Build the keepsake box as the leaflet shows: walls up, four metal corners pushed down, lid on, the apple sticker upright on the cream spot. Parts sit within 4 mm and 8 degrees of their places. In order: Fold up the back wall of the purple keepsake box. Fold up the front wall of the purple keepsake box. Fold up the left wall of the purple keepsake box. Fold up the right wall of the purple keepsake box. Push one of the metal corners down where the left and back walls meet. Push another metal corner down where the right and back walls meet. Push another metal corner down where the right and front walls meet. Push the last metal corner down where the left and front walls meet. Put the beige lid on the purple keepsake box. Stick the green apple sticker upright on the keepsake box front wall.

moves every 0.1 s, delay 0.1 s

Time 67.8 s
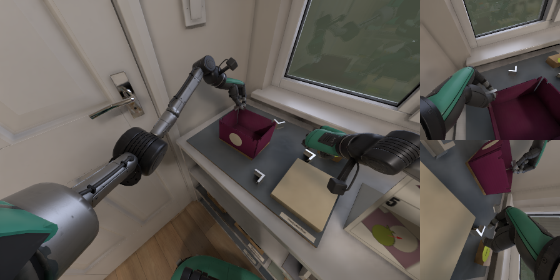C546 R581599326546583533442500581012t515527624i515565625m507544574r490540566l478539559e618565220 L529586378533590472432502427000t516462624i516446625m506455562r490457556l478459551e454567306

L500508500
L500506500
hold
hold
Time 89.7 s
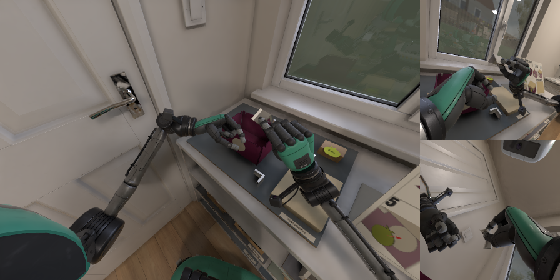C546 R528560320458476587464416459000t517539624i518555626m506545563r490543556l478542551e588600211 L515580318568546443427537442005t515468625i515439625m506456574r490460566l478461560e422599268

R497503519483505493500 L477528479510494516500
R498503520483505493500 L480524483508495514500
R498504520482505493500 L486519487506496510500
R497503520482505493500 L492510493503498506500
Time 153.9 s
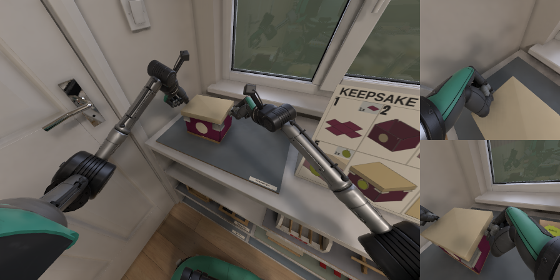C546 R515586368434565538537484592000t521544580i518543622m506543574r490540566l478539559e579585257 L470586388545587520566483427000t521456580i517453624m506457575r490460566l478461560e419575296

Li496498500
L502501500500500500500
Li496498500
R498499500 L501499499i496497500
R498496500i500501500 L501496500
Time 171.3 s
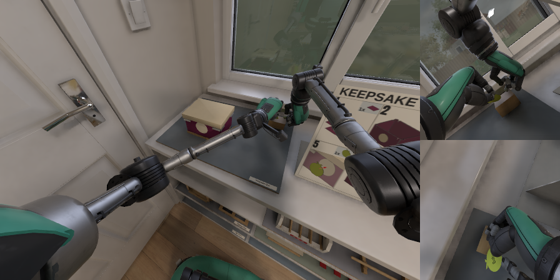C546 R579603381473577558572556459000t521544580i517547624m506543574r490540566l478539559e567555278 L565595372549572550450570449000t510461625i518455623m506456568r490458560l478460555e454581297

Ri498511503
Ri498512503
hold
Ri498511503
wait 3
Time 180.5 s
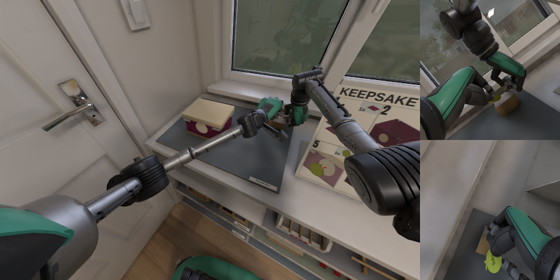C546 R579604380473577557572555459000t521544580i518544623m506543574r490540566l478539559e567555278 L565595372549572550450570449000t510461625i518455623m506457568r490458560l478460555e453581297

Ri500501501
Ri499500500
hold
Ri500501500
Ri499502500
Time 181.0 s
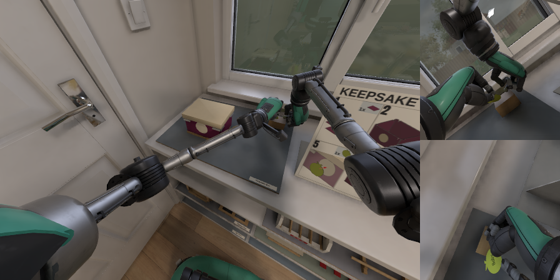C546 R579604380473578557572555459000t521544580i518543622m506543574r490540566l478539559e567555278 L565595372549572550450570449000t510461625i518455623m506457568r490458560l478460555e453581297

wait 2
Ri499503501
Ri499502501
hold
Ri500501501
Ri500499500
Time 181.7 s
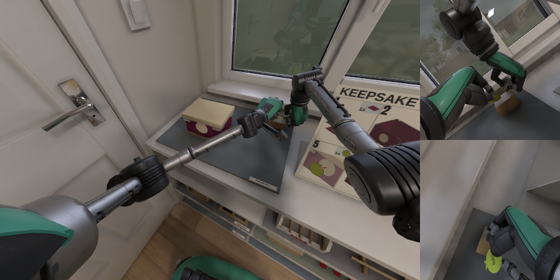C546 R579604380473578557572555459000t521544580i518544623m506543574r490540566l478539559e567555278 L565595372549572550450570449000t510461625i518455623m506457568r490458560l478460555e453581297

Ri500498499
Ri501496498
Ri500501501
Ri499505503
Ri499506503
hold
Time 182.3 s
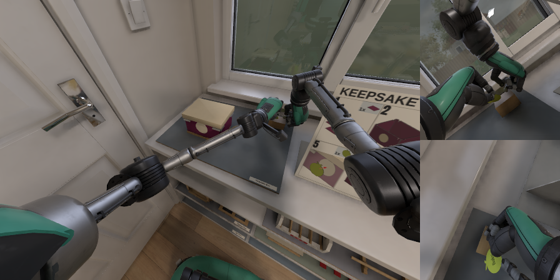C546 R579604380473577557572555459000t521544580i518543623m506543574r490540566l478539559e567555278 L565595372549572550450570449000t510461625i518455623m506457568r490458560l478460555e454581297

hold
Ri499505502
hold
Ri498506502
Ri498508503
Ri498509503
hold
Ri498508502
Ri498508503
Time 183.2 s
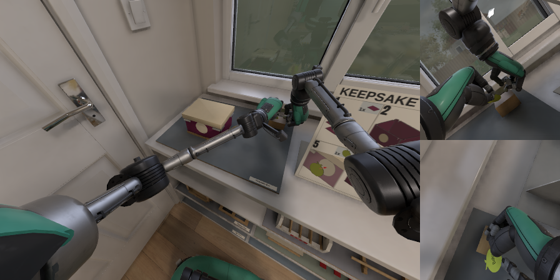C546 R579604380473577558572556459000t521544580i518545623m506543574r490540566l478539559e567555278 L565595372549572550450570449000t510461625i518455623m506457568r490458560l478460555e454581297

hold
Ri498509503
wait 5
Ri498509503
hold
Ri498507502
hold
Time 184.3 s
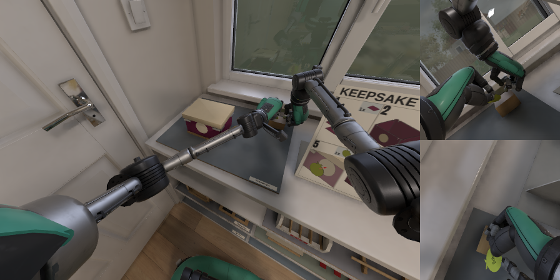C546 R579604381473577558572556459000t521544580i518546624m506543574r490540566l478539559e567555278 L565595372549572550450570449000t510461625i518455623m506457568r490458560l478460555e454581297

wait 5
Ri499506502
hold
Ri499505502
Ri499504502
hold
Ri500501500
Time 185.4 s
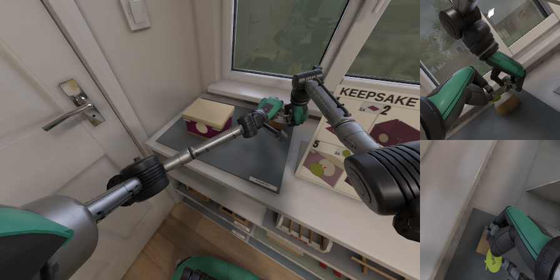C546 R579604380473577557572555459000t521544580i518545623m506543574r490540566l478539559e567555278 L565595372549572550450570449000t510461625i518455623m506457568r490458560l478460555e454581297

Ri499503501
Ri499503501
Ri499503501
Ri499502501
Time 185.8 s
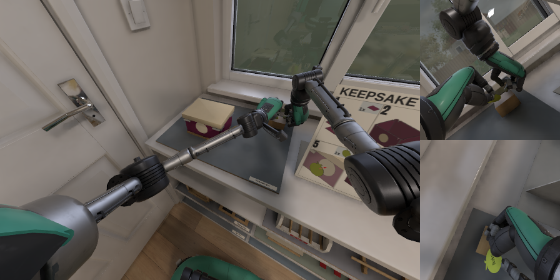C546 R579604380473577557572555459000t521544580i518544623m506543574r490540566l478539559e567555278 L565595372549572550450570449000t510461625i518455623m506457568r490458560l478460555e454581297

hold
hold
Ri499505501
hold
Ri499504501
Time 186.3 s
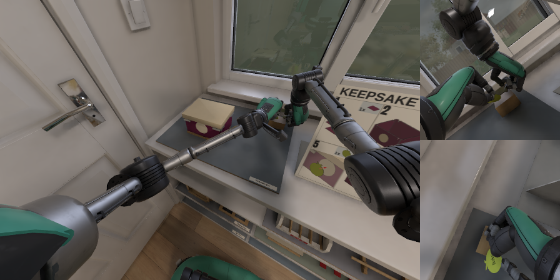C546 R579604380473577557572555459000t521544580i518543623m506543574r490540566l478539559e567555278 L565595372549572550450570449000t510461625i518455623m506457568r490458560l478460555e454581297

hold
Ri499505501
hold
Ri499506502
Ri499507502
hold
Ri498508502
hold
Ri498509502
Ri498510503
hold
Ri498511503
Ri498511503
Ri498512503
hold
hold
Ri498512503
Ri497513503
hold
hold
Ri497514504
hold
Ri497515504
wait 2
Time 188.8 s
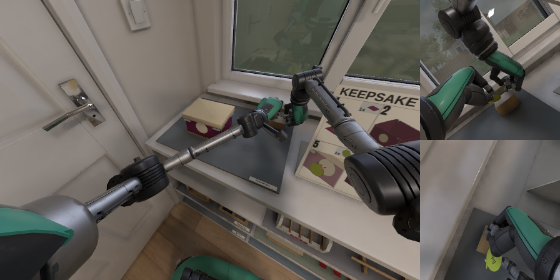C546 R579604381473577558572556459000t521544580i517547624m506543574r490540566l478539559e567555278 L565595372549572550450570449000t510461625i518455623m506457568r490458560l478460555e454581297

hold
Ri497514503
hold
Ri497516504
Ri497513504
hold
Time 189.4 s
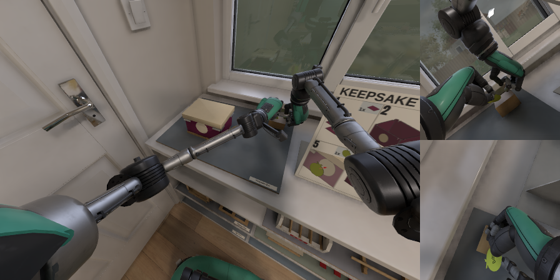C546 R578604381473577558572556459000t521544580i517548624m506543574r490540566l478539559e567555278 L565595372549572550450570449000t510461625i518455623m506457568r490458560l478460555e454581297

Ri497515503
Ri497514503
Ri497515503
Ri498511503
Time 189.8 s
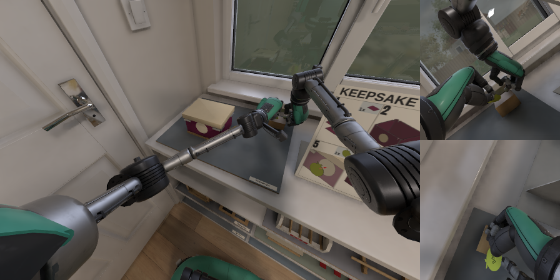C546 R578603381473577558572556459000t521544580i517548624m506543574r490540566l478539559e567555278 L565595372549572550450570449000t510461625i518455623m506457568r490458560l478460555e454581297

Ri498510503
Ri498508503
Ri498507502
Ri499506502
Ri499505502
Ri498510503
Ri499503502
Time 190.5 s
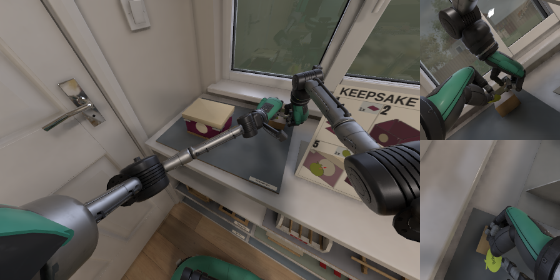C546 R579604380473577557572556459000t521544580i518546623m506543574r490540566l478539559e567555278 L565595372549572550450570449000t510461625i518455623m506457568r490458560l478460555e454581297

Ri499506502
Ri499502501
Ri499502500
Ri500502500
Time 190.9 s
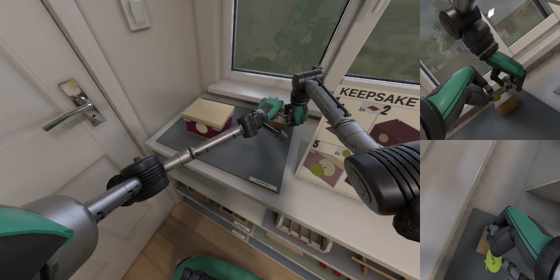C546 R579604380473577557572555459000t521544580i518544623m506543574r490540566l478539559e567555278 L565595372549572550450570449000t510461625i518455623m506457568r490458560l478460555e454581297

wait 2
Ri499504501
hold
Ri499505501
Ri499506502
hold
Ri499507502
Ri498507502
Ri498508502
R500500499i498509502 L500499499
R497490499501499500500 L494495495498501497500
R493477498501498499500i498510503 L487489490497503493500
R487467495505494496500 L479484488495504488500
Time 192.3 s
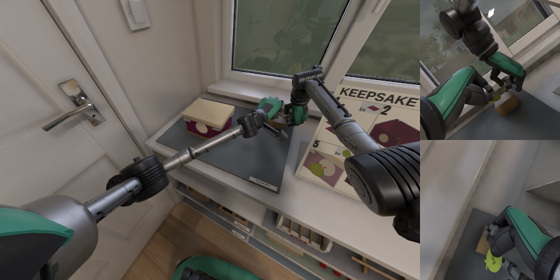C546 R578603380473577557572556459000t521544580i517547624m506543574r490540566l478539559e568556278 L564594371550571549451570448000t510461625i518455623m506457568r490458560l478460555e452582297

R482464489508490494500i500501500 L476482487493505485500
R481468484510488492500i501496499 L474482488492506484500
R480469485511486492500e520523482 L475482489492506483500
R479472485511486492500e522516483 L475483490492506483500
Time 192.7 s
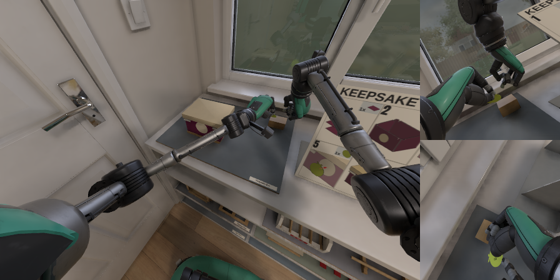C546 R572590377472574562580553473000t521544580i517548625m506543574r490540566l478539559e573565273 L556587366565564540461574445000t510461625i518455623m506457568r490458560l478460555e440584295

R479472484511486492500e521512485 L475483490492506483500
R480473484511486492500 L475482490492506483500
R482473484511485492500 L475481490492506482500
R485475485511485492500 L476480489492506482500
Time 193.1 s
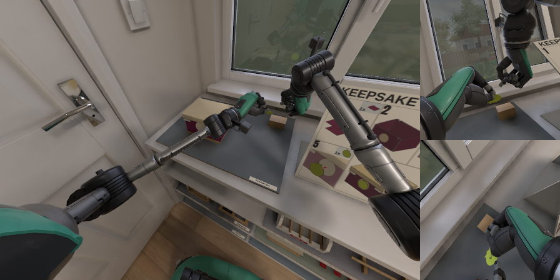C546 R564578371468567567589546496000t521544580i517548625m506543574r490540566l478539559e581571266 L547579361582551527474575439000t510461625i518455623m506457568r490458560l478460555e429586291

R488477484511486492500 L476479489492507483500
R490479483511486492500 L477477489492507483500
R492480483511486492500 L478476489492506483500
R493482483511486492500 L480476488492506483500
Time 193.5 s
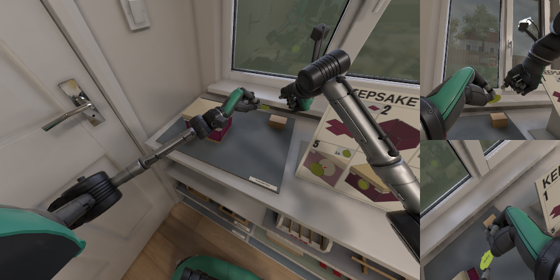C546 R558568364462561569592534520000t521544580i517548625m506543574r490540566l478539559e587574260 L537570357593532515486572432000t510461625i518455623m506457568r490458560l478460555e420586287

R495482483511486492500e521502480 L480475489493506484500
R496484482511486493500 L480474489493506484500
R498484482511486493500 L480475489493505484500
R498485482511486492500 L484479490494505486500
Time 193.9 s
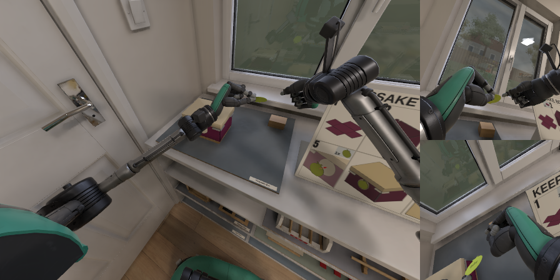C546 R556561357455555570589519542000t521544580i517548625m506543574r490540566l478539559e595575253 L529559352599511505496567426000t510461625i518455623m506457568r490458560l478460555e415587283

R498484482511486492500 L488483493495504489500
R498485482511486492500 L493490496497502494500
R499485482511486492500 L497496498
R499485482511486492500
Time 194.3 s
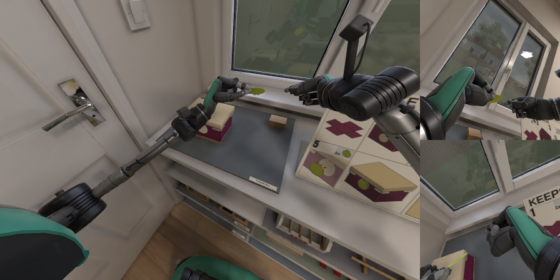C546 R555555350447550569580502560000t521544580i517548625m506543574r490540566l478539559e603576243 L524552349600496500503561421000t510461625i518455623m506457568r490458560l478460555e413588280

R499486483511487493500e519492475
R498488486509489494500e516491479
R499491489506492496500
R499494494503495498500
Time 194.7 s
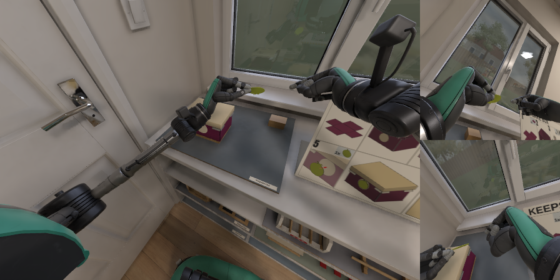C546 R554549343441547566568485572000t521544580i517548625m506543574r490540566l478539559e610573234 L524552349600496500503561421000t510461625i518455623m506457568r490458560l478460555e413588280

hold
hold
hold
hold
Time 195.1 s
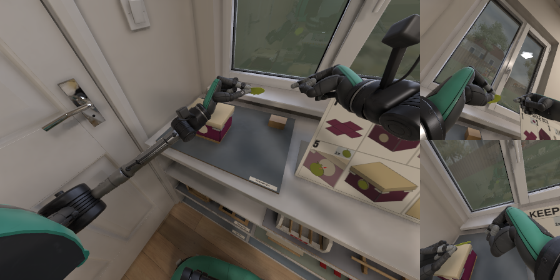C546 R553548342439546564564482574000t521544580i517548625m506543574r490540566l478539559e611572231 L524552349600496500503561421000t510461625i518455623m506457568r490458560l478460555e413588280

hold
L500499499
hold
L499499499
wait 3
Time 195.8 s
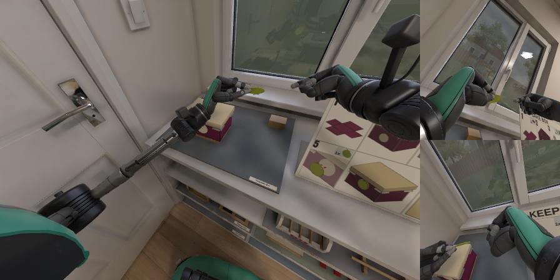C546 R553548342439546564564482574000t521544580i517548625m506543574r490540566l478539559e611572232 L523551349600496500503561421000t510461625i518455623m506457568r490458560l478460555e412588280

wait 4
Rt500500506i499507502
Rt498493527i497525504
Rt495470542i497543502
Rt495452535i499542499l501500500
Rt496452515i500536495
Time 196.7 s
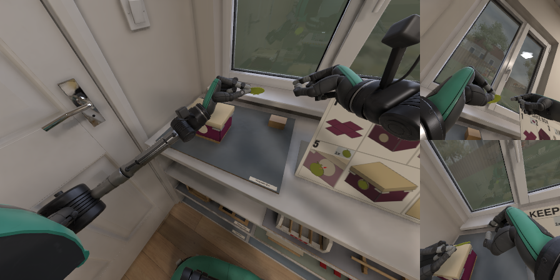C546 R553548342439546564564482574018t518528617i515578629m506543575r490540566l478539559e611572232 L523551349600496500503561421000t510461625i518455623m506457568r490458560l478460555e412588280

Rt499472501
Rt499487498
hold
hold
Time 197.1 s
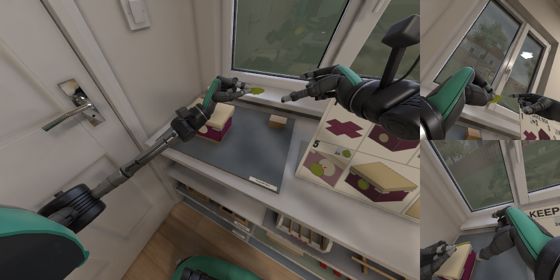C546 R553548342439546564564482574070t515489623i515606624m506543574r490540566l479539559e611572232 L523551349600496500503561421000t510461625i518455623m506457568r490458560l478460555e412588280

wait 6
R499500501503497498500t500508501i500497501
R497500502506493496500t500513502i500491502
R495500503508490494500t500515501i500489502
R494499504510488494500t500512500i500488500
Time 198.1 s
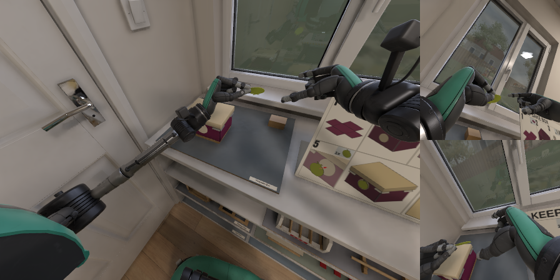C546 R553548342437545563560477576062t515495624i515602625m506543574r490540566l479539559e612572231 L523551349600496500503561421000t510461625i518455623m506457568r490458560l478460555e412588280

R493500504510488493500t500510500i500489500
R494500504511487493500t500512500i500490500
R493500504511487493500t500514500i500488500
R493499504511487493500t500512500i500489500
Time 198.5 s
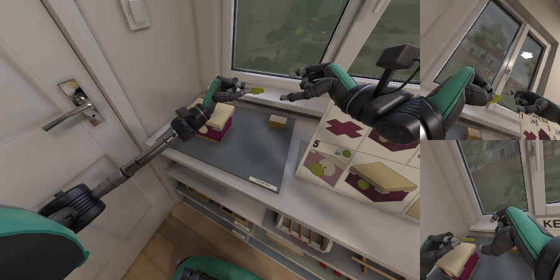C546 R550548344431544558544462581040t515510625i515586626m506543574r490540566l479539559e613570229 L523551349600496500503561421000t510461625i518455623m506457568r490458560l478460555e412588280

R492501505510487493500t500509500i500489500
R492501506510488493500t500508500i500488500
R491502506509490494500t500509500i500487500
R491503506507492495500t500500499i500497499
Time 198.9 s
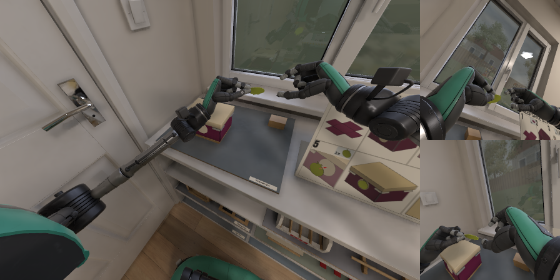C546 R546549345426543551525446581019t515523625i515572626m506543574r490540566l479539559e616564230 L523551349600496500503561421000t510461625i518455623m506457568r490458560l478460555e412588280

R495503504504495497500t501507498i501493498m500500499r500500499l500501499
Rt500504500i500496500m500501500r500501500l500501500
Rt500502501i500498501
Rt500502501i500498501r500500501
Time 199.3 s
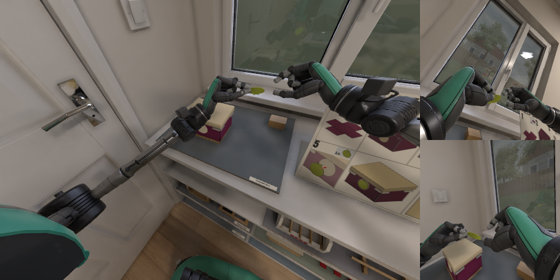C546 R544550347424543548516440578008t515530624i516563625m506543574r490540565l478539559e618558232 L523551349600496500503561421000t510461625i518455623m506457568r490458560l478460555e413588280

Rt500503499i500496499
Rt500510497i501490497m500499497r500500498l501500498
Rt500501500i499500500m500499500r500500499l501500500
Rt500498501r500500501
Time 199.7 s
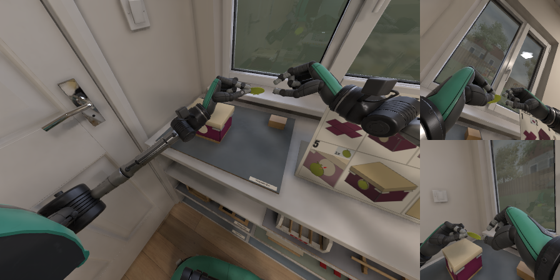C546 R544550347424543548516440578001t515535623i516558624m506544574r490540566l479539559e618558232 L523551349600496500503561421000t510461625i518455623m506457568r490458560l478460555e412588280

Ri499505501r500500501
hold
Ri500501500
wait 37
R492504500501500501500
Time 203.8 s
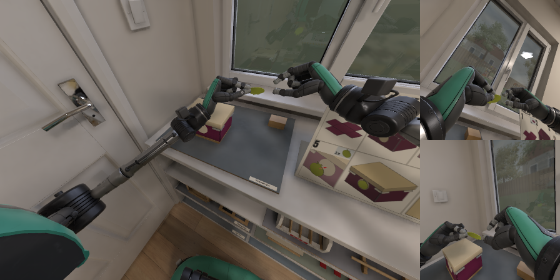C546 R544550347424543548516440578004t515533624i516561625m506543574r490540566l479539559e618558232 L523551349600496500503561421000t510461625i518455623m506457568r490458560l478460555e412588280

R484509500501501503500
R482511503
R486509506
R489506507
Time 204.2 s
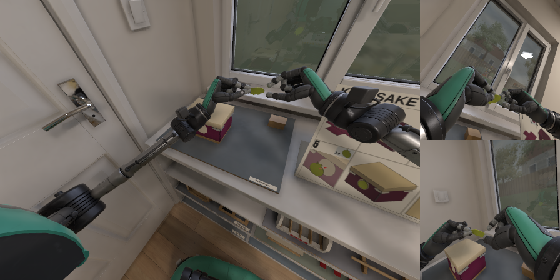C546 R539553347423541549518440578004t515533624i516561625m506543574r490540566l479539559e614567234 L523552349600496500503561421000t510461625i518455623m506457568r490458560l478460555e412588280

R491506506
R494503505
R495502503
hold
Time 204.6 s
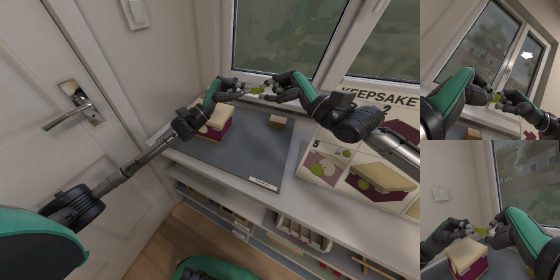C546 R535555350423541549518440578004t515533624i516561625m506543574r490540566l479539559e610570237 L523551349600496500503561421000t510461625i518455623m506457568r490458560l478460555e412588280

hold
hold
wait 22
Rt500505500i500496500
hold
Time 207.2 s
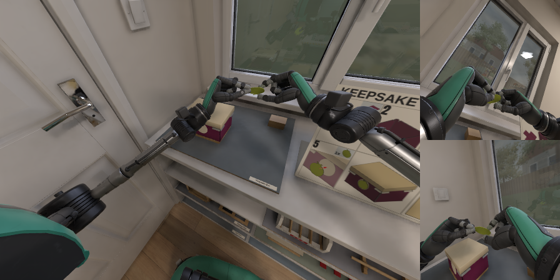C546 R535555350423541549518440578004t515533624i516561625m506543574r490540566l479539559e610571237 L523551349600496500503561421000t510461625i518455623m506457568r490458560l478460555e412588280

Rt500505500i501496500
Rt500505500i501496500
Ri501496500
Rt500505500i500496500
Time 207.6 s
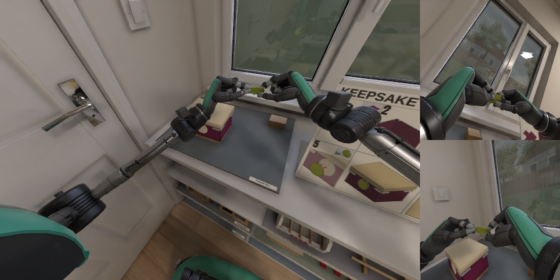C546 R535555350423541549518440578000t515539625i517556625m506543574r490540566l479539559e610571237 L523551349600496500503561421000t510461625i518455623m506457568r490458560l478460555e412588280

Ri500496500
Rt500504498i500496498m500500499
Rt501508496i502492496m500500497r500500497l500500498
Rt501512495i502490495
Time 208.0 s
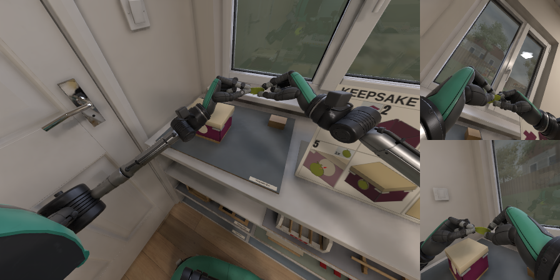C546 R535555350423541549518440578000t515541625i516554626m506543574r490540566l479539559e610571237 L523551349600496500503561421000t510461625i518455623m506457568r490458560l478460555e412588280

Rm500500497r500500497l500500497
Rt501510497m500500497r500500497
Rm500500497r500500497l501501498
Rm500500497r500500497l501501498
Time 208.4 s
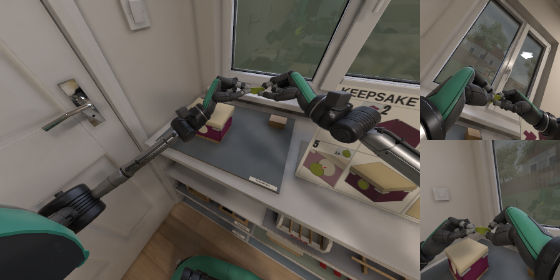C546 R535555350423541549518440578000t515542624i517553625m506543570r490540562l479540556e610571237 L523551349600496500503561421000t510461625i518455623m506457568r490458560l478460555e412588280

Rm500500497r500500497l500501498
Rm500500497l500500498
Rm500500497r500501497l500500498
hold
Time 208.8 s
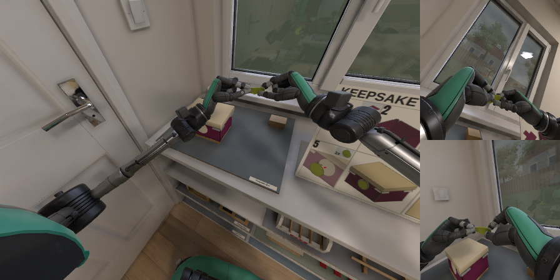C546 R535555350423541549518440578000t515542624i517553625m506544566r490540559l479541553e610571237 L523551349600496500503561421000t510461625i518455623m506457568r490458560l478460555e412588280

Rm500501498l500501498
hold
Rm500501498r499501499
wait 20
Lt506490497i501504498r500500501
Lt506495498i500498500m500500502r500500502l501500502
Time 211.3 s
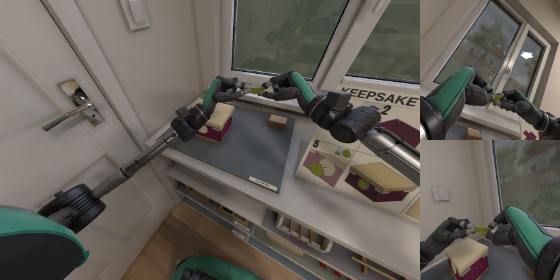C546 R535555350423541549518440578000t515542624i517553625m506545563r490542556l478542551e610571237 L523551349600496500503561421000t510461625i518455623m506457568r490458560l478460555e412588280

Lt505502499i498488502m500500505r500500503
Lt505506500i497484503m500500506r500499503l500500502
Li497485502r500500502l500500502
Li498487501r500500502
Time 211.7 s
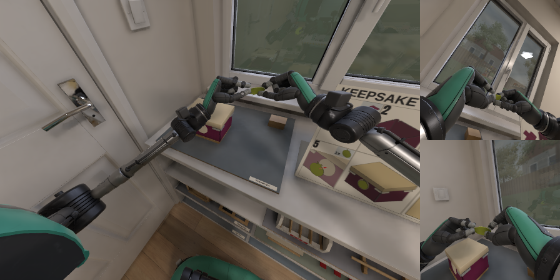C546 R535555350423541549518440578000t516542624i517553625m506545563r490542556l478542551e610571237 L524552349600496500503561421000t514466624i516447626m506457573r490458563l478460557e413588280

Ll500500502
Li500498499r500501501
Lr500501501
Ll501501501
Lr500501501
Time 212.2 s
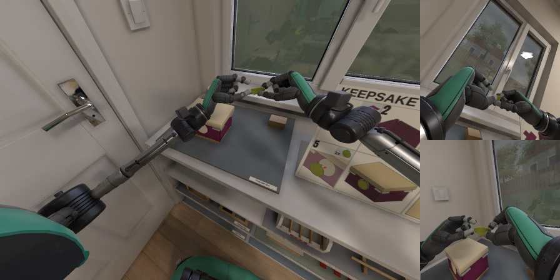C546 R535555350423541549518440578000t515542624i517553625m506545563r490542556l478542551e610571237 L523551349600496500503561421005t515468625i516439625m506456575r490459565l479461560e412588280

L499499499
L497499499
L496498499
L495498499
L494498499
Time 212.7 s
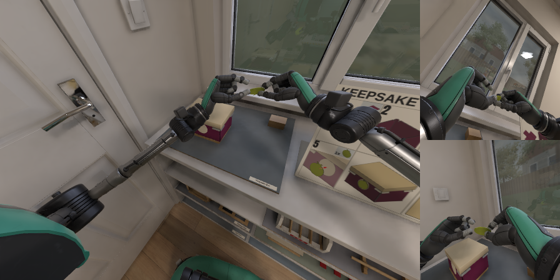C546 R535555350423541549518440578000t515542624i517553625m506545563r490542556l478542551e610571237 L522551348600496500503561421005t515468625i516439625m506456575r490460566l479461560e412587280

L493498499
L491497498
L491497498
hold
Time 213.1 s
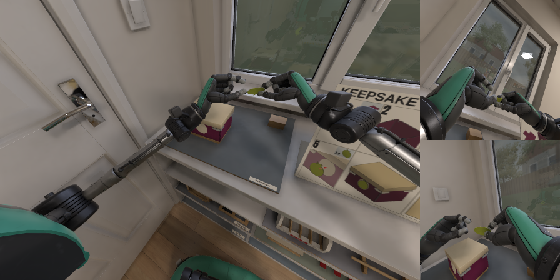C546 R535555350423541549518440578000t515542624i517553625m506545563r490542556l478542551e610571237 L519550348600496500503561421005t515468625i516439625m506456575r490460566l479461560e409586279

hold
hold
L501498499500498504500
L502497497500494508500
L503496496500491512500
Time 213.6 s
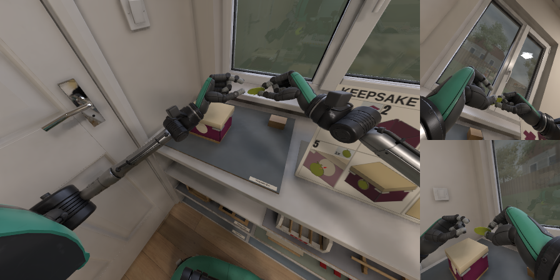C546 R535555350423541549518440578000t515542624i517553625m506545563r490542556l478542551e610571237 L519550348600498501502561421005t515468625i516439625m506456575r490460566l479461560e408586278

L505497495500490514500
L506496496500489515500
L505496496500489516500e509506500
L505496496500488516500e510503504
